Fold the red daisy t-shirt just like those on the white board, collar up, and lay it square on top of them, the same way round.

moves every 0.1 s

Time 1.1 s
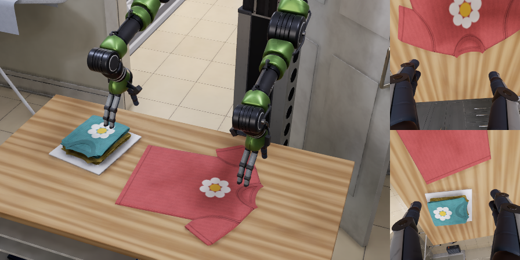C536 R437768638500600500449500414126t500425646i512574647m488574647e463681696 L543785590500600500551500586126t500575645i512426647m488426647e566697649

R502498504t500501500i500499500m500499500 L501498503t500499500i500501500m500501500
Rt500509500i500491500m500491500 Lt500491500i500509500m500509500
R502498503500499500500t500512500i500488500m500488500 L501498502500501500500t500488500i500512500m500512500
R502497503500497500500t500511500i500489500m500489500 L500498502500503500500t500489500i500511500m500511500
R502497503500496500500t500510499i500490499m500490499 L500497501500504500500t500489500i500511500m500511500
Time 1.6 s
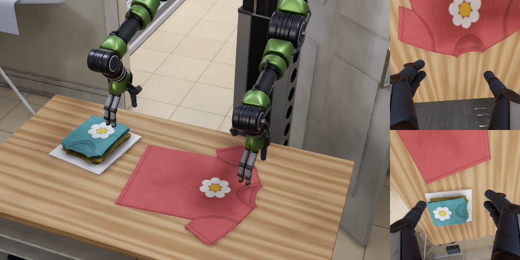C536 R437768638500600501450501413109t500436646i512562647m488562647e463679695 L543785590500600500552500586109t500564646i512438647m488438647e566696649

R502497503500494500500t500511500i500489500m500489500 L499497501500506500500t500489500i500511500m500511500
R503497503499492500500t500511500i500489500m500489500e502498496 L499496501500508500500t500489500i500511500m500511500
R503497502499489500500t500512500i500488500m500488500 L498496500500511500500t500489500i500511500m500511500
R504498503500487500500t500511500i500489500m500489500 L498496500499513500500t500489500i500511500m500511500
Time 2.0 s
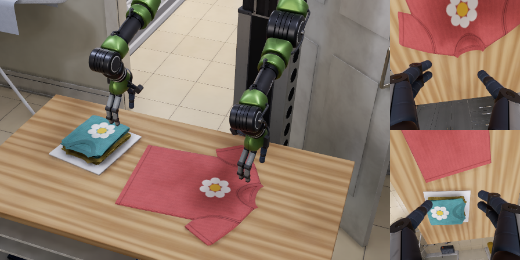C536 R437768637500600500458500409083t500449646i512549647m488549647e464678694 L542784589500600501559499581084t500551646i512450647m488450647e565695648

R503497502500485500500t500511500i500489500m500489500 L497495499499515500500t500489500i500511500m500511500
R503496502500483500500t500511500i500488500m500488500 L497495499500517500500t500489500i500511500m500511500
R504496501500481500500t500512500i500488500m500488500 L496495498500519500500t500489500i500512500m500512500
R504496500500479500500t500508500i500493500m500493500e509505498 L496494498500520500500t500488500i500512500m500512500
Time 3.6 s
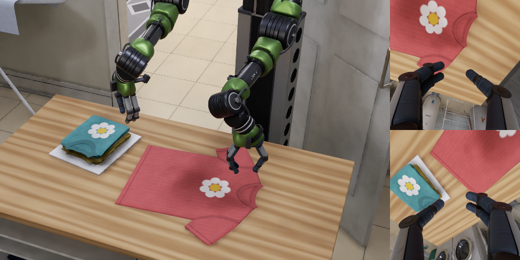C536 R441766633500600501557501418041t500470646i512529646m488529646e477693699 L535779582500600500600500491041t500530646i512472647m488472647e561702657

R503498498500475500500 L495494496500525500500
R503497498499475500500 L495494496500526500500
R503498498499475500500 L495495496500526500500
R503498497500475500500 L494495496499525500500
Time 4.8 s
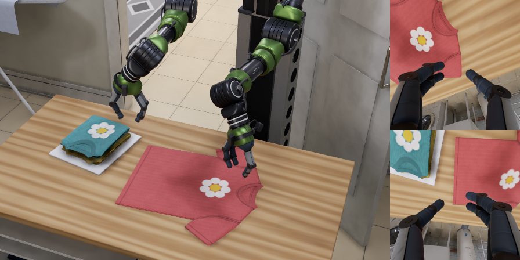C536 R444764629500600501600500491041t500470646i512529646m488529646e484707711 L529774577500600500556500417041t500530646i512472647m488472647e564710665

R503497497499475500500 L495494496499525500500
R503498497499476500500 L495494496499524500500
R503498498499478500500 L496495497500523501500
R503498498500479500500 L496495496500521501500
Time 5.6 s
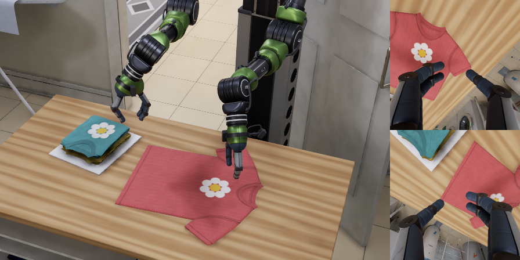C536 R446764626500600500592500539041t500470646i512529646m488529646e485711717 L526772573500600500510500401041t500530646i512472647m488472647e567712667

R501499500499490500500 L498497499499510500500
R501498500500491500500 L499497500499509500500
R501499500500494500500 L499498500500507500500
R501499500500496500500
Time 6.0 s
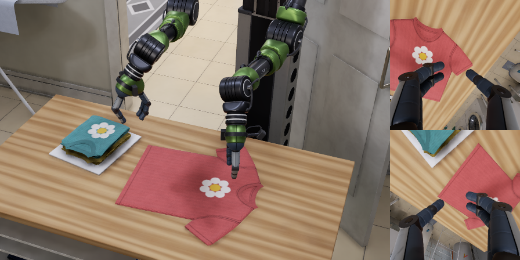C536 R446763625500600500587500549041t500470646i512529646m488529646e485712718 L525771573500600500500500400041t500530646i512472647m488472647e568712667

R501499501500498500500
R500499501 L500499501500501500500
hold
hold
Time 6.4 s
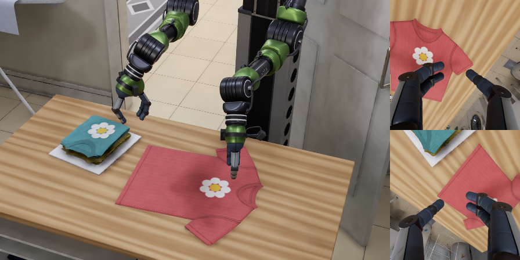C536 R446764625500600500586500551041t500470646i512529646m488529646e485712718 L525771573500600500497500400041t500530646i512472647m488472647e568712667

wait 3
R501498502 L501498502
hold
hold
R500499502 L500498502
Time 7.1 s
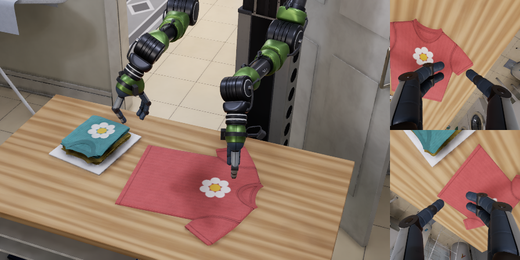C536 R446763626500600500586500551041t500470646i512529646m488529646e485712718 L525771573500600500498500400041t500530646i512472647m488472647e568712667

hold
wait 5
Re499503498 Le499504498
hold
R500498502e499508498 Le499508498
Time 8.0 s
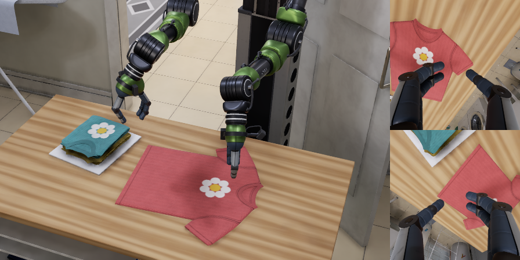C536 R446763626500600500586500551041t500470646i512529646m488529646e485713718 L525771573500600500497500400041t500530646i512472647m488472647e568713667

Re499508497 Le499509498
Re499510497 Le499511498
Re499511497 Le499511498
Re499511496 Le499512498
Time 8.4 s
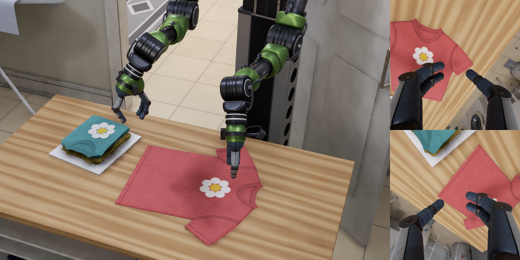C536 R446763626500600500586500551041t500470646i512529646m488529646e485717718 L525771573500600500498500400041t500530646i512472647m488472647e568717667

Re499513496 Le499514497
Re499514496 L500498501e499515497
Re498515495 Le498516497
Re498516495 Le498517496
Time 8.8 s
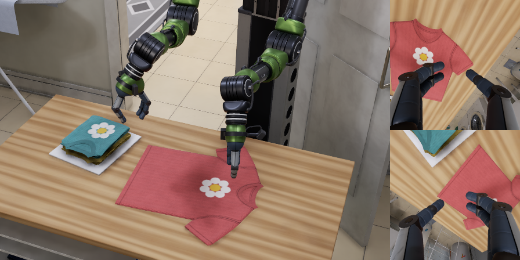C536 R446763626500600500586500551041t500471646i512529646m488529646e484722717 L525771573500600500497500400041t500530646i512472647m488472647e568722667

Re498517494 Le498518496
Re498518494 Le498519496
Re498518493 L501498501e498519495
Re498519493 Le497520495
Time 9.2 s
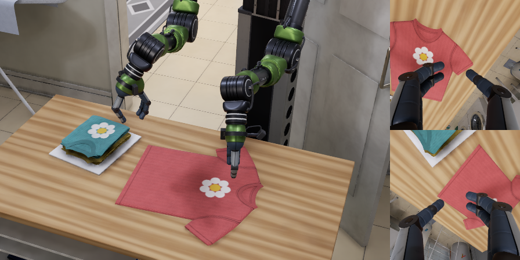C536 R446763626500600500586500551041t500471646i512529646m488529646e484728716 L525771573500600500497500400041t500530646i512472647m488472647e567729666

Re498519492 Le497521494
Re497520492 Le497521494
Re497520491 Le496521493
Re497520491 Le496521493
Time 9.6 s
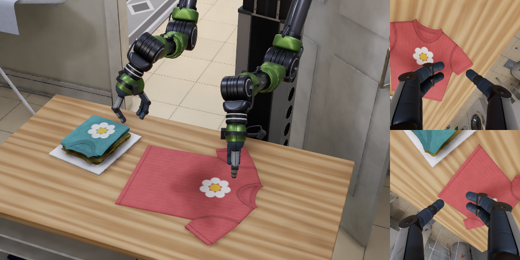C536 R446763626500600500586500551041t500471646i512529646m488529646e483735714 L525771573500600500497500400041t500530646i512472647m488472647e567737664

Re497519490 Le496521492
Re497519490 Le496520492
Re497518490 Le495520492
Re497518490 L500499502e495519492
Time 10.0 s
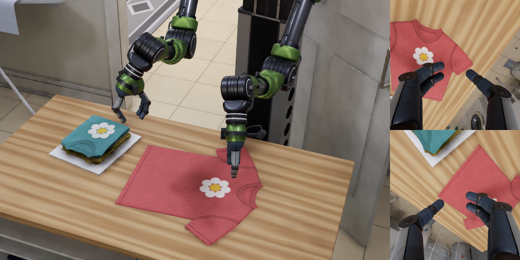C536 R446763626500600500586500551041t500471646i512529646m488529646e483742711 L525771573500600500497500400041t500530646i512472647m488472647e565744662

Re497517490 Le495519492
Re497517489 Le495518491
Re497517489 Le495518491
Re497516489 Le495518490
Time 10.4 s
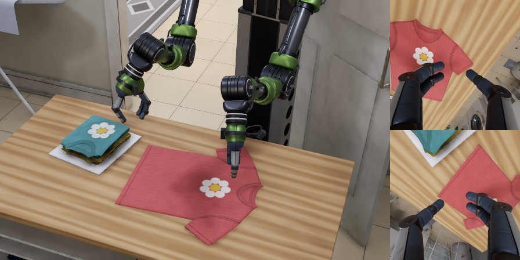C536 R446763626500600500586500551041t500471646i512529646m488529646e482749708 L525771573500600500498500400041t500530646i512472647m488472647e564751660

Re497516489 Le495517490
Re497515489 Le495517490
Re496515489 Le495516490
Re497515489 Le495516490
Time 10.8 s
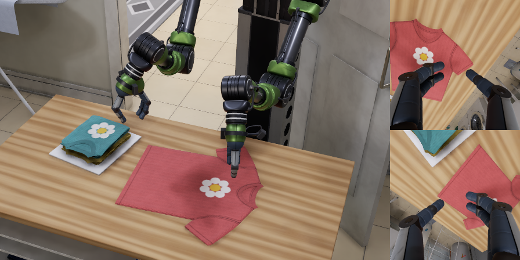C536 R446763626500600500586500551041t500471646i512529646m488529646e481754705 L525770573500600500498500400041t500530646i512472647m488472647e562757657

Re496514489 Le494516490
Re496514489 Le494515490
Re496513489 L500499501e494515490
Re496513489 Le494514490
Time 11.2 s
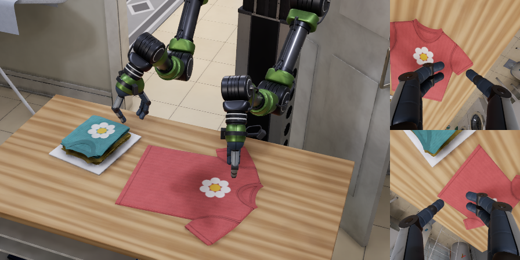C536 R446763626500600500586500551041t500471646i512529646m488529646e480759701 L525770573500600500498500400041t500530646i512472647m488472647e561762654

Re497513489 Le494514490
Re497512489 Le494514490
Re497512489 Le494513490
Re497511489 Le495513490
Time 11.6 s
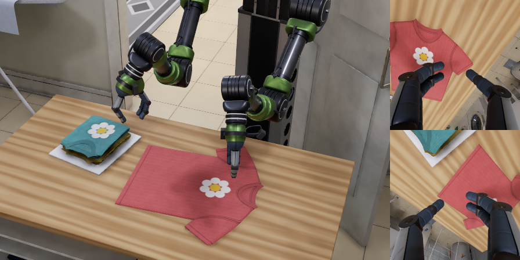C536 R446763626500600500586500551041t500471646i512529646m488529646e479764698 L525771573500600500497500400041t500530646i512472647m488472647e559767651

Re497511489 Le495512490
Re497510489 Le495512490
Re497510490 Le495511491
Re497508491 Le496510492
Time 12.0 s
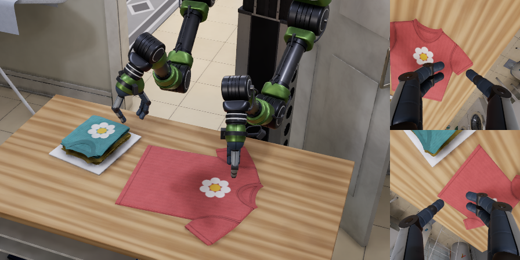C536 R446763626500600500586500551041t500471646i512529646m488529646e478767694 L525771573500600500498500400041t500530646i512472647m488472647e557772648

Re498507493 Le496508493
Re498506494 L500500502e497507494
Re498505495 Le497506495
R501500501e498505495 L500500501e498505495
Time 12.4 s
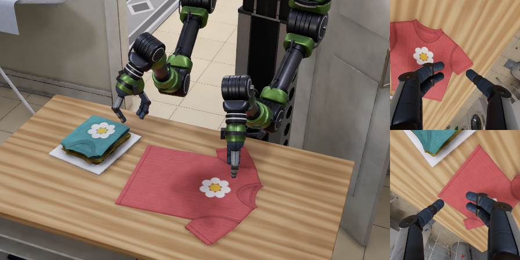C536 R446763626500600500586500551041t500471646i512529646m488529646e477770692 L525770573500600500497500400041t500530646i512472647m488472647e556774646

Re498504496 Le498505495
hold
Re499503497 Le499503497
R500500502
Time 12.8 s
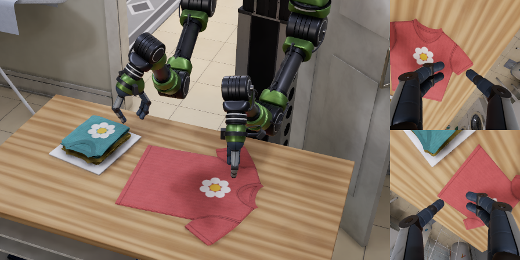C536 R446763625500600500586500551041t500471646i512529646m488529646e477771691 L525770573500600500498500400041t500530646i512472647m488472647e555775644

Re499503498 Le499503498
hold
hold
hold
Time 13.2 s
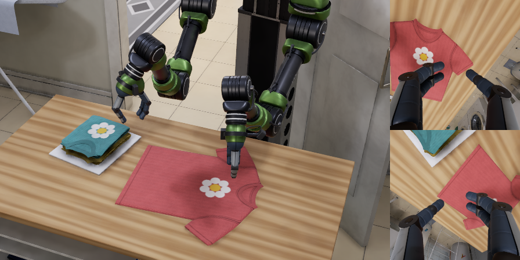C536 R446763626500600500586500551041t500471646i512529646m488529646e477772690 L525771573500600500498500400041t500530646i512472647m488472647e555776644

hold
R500502499 L499501501
R499505497 L498504499
R499510493 L495509496
R498515488 L492514493
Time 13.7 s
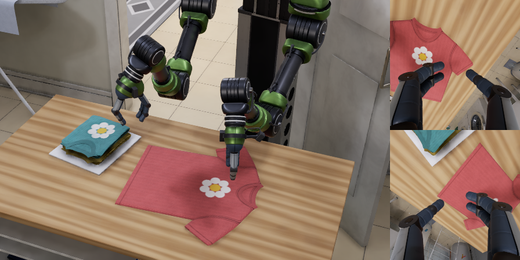C536 R446765624500600500586500551041t500471646i512529646m488529646e477772690 L524772572500600500498500400041t500530646i512472647m488472647e555776644

R497523483 L489519491
R496529478 L486525489
R495534476 L484529487
R495536474 L483532486
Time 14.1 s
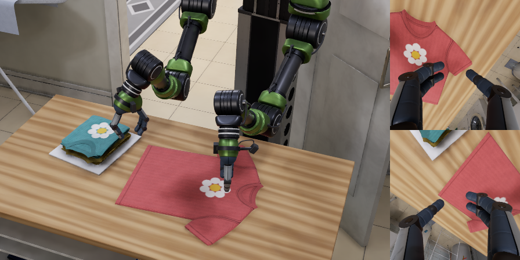C536 R445775616500600501586500551041t500471646i512529646m488529646e478773690 L520781568501600500498500400041t500530646i512472647m488472647e554777645

R495538474 L484533486499500501500
R495539474 L485534487
R495540476 L485534487
R496540477 L486535488
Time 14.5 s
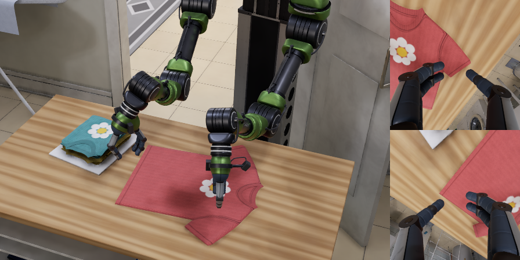C536 R443788607500600501586499551041t500471646i512529646m488529646e478772690 L515793563500600500497500400041t500530646i512472647m488472647e554778646

R496541478 L487535489
R496541479 L488536490
R497542481 L490537491
R497543484 L491537492
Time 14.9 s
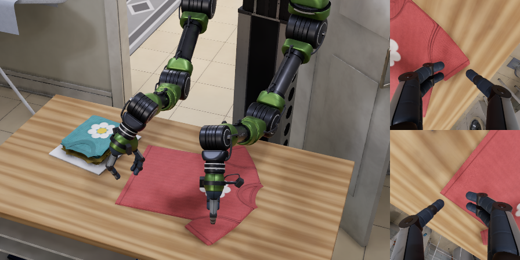C536 R442802600500600501586499551041t500471646i512529646m488529646e478771689 L511805559500600500498500400041t500530646i512472647m488472647e553778646

R498543486 L493537494
R498541489 L494536496
R499536493 L496532498
R499530497 L497526500
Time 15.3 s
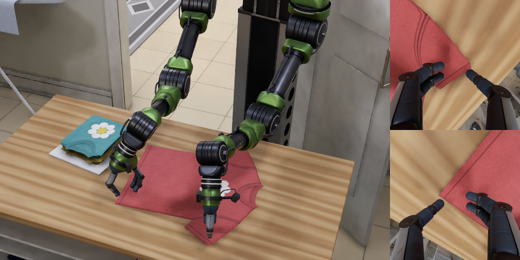C536 R441816596500600501586500551041t500471646i512529646m488529646e478769688 L509817557500600500498500400041t500530646i512472647m488472647e553779647

R500522499 L499518501
R500514501 L500511501
R500507501 L500506501
R500503502
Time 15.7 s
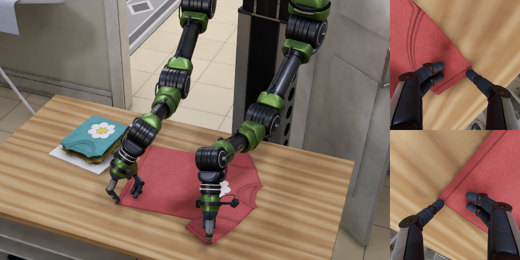C536 R441821596500600500586500551041t500471646i512529646m488529646e478769688 L508821557500600500498500400041t500530646i512472647m488472647e554780648

hold
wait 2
R500501502 L501501502
R500503502 L501503501
R501505502 L500504501
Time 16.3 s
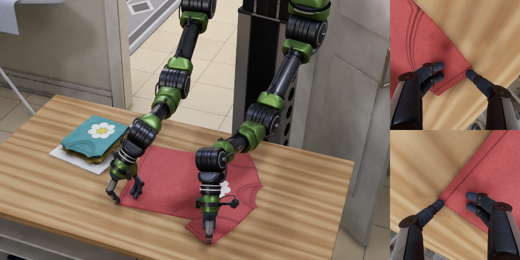C536 R441822596500600500586500551041t500471646i512529646m488529646e478769689 L508822557500600500498500400041t500530646i512472647m488472647e554780648

R501505502 L500504501
hold
hold
L500503501
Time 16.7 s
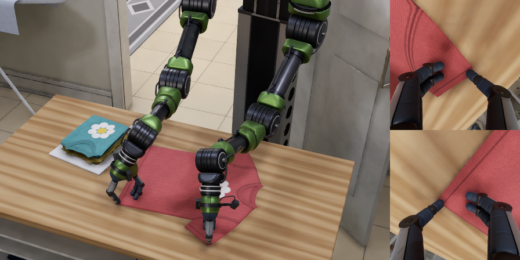C536 R441823596500600500586500551040t500471646i512528646m488528646e478769689 L508822557500600500498500400041t500530646i512472647m488472647e554780648

hold
Ri500501501m500501501
hold
Rt500506500i500496501m500496501 Lt500495500i500505500m500505500
R500502501i500495500m500495500
Rt500506500i500495500m500495500 Lt500494500
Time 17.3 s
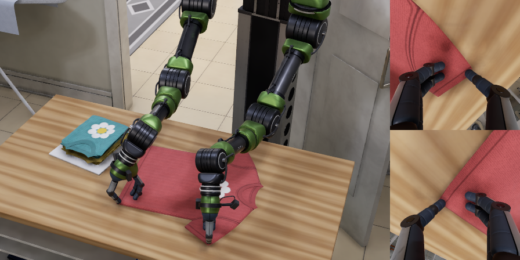C536 R441823596500600500586500551035t500474646i512526647m488526647e478769688 L508822557500600500498500400036t500527646i512474646m488474647e554780648

Rt500506500i500494500m500495500 L501503501500500500500t500494500i500505500m500505500
Rt500506500m500495500 Lt500495500i500505500m500505500
Rt500506500i500495500m500495500 Lt500495500m500505500
Rt500506500i500495500m500495500 Lt500495500i500505500m500505500
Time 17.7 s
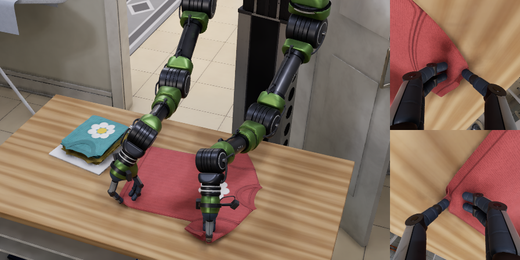C536 R441823596500600500586500551023t500481646i512521647m488521647e478769688 L508822557499600500498500400025t500521646i512478646m488479646e554780648

Rt500506500i500495500m500495500 Lt500495500m500505500
Rt500506500i500495500m500495500 Lt500495500i500504500m500505500
Rt500506500i500495500m500495500 Lt500495500i500504500m500505500
Rt500506499i500495500m500495500 Lt500495500i500504500m500505500
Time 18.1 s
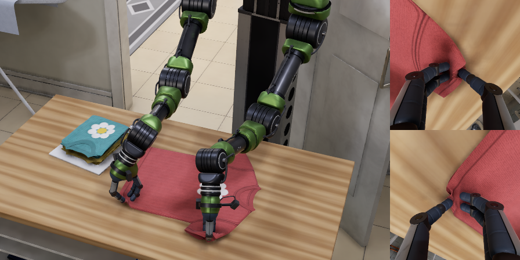C536 R441823595500600500586500551011t500488646i512517646m488516646e478769688 L508822557499600500498500400015t500515646i512482646m488484646e554780648

Rt500506499i500495500m500495500 Lt500495500i500504500m500505500
Rt500506500i500495500m500495500 Lt500495500i500504500m500505500
Ri500495500m500495500 Lt500495500i500504500m500505500
Rt500505500i500495500m500495500 Lt500495500i500504500m500505500
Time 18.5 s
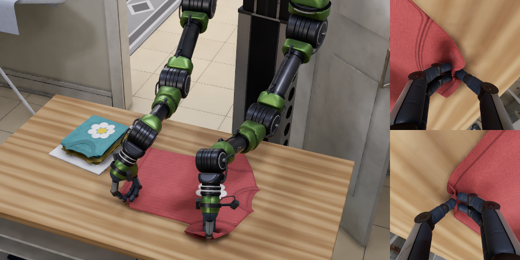C536 R441823595500600500586500551001t500494646i512512647m488512647e478769688 L508822557499600500498500400005t500509645i512486646m488488647e554780648

Rt500505500i500495500m500495500 Lt500495500i500504500m500505500
Ri500494500m500494500 Lt500495500i500504500m500505500
Rt500502499i500493499m500499499 Lt500495500i500505500m500505500
Rt500510495i500492497m500492497 L500503501i500505500m500503500
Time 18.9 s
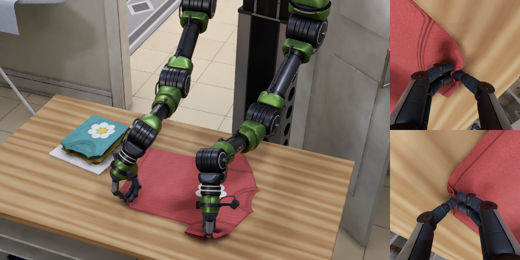C536 R441822595500600500586500551000t500495647i512511648m488511648e478769688 L508822557499600499498499400000t500505646i512489647m488491647e554780648

Rt500522487i500483492m500482492 Lt500499499i500506500m500501499
Rt500532478i500475486m500473486 Li500507499
Rt500534476i500473485m500471485 Li500507499
Lt500486493i500510495m500511495
Lt500474485i500518490m500520491
Lt500466477i500526485m500527486
Li500526485
